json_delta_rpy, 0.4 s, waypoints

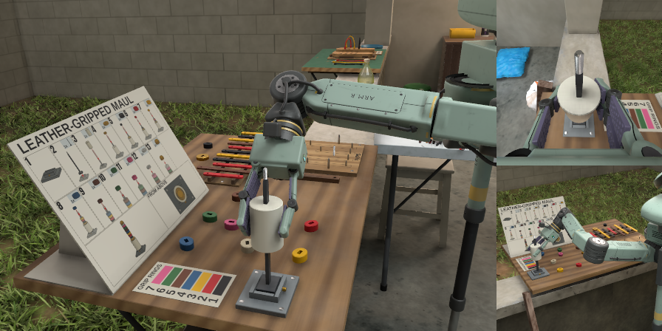R 715 371 143, 25 75 -62, 95 -32 0, 50. Base. Camera 735 983 492, 0 -92 -38, -100 1 -4

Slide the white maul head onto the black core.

{"arm": {"position": {"x": 0.1, "y": 0.0, "z": -60.8}, "rotation": {"roll": -0.1, "pitch": 0.1, "yaw": 0.0}, "grip": 0.34}}
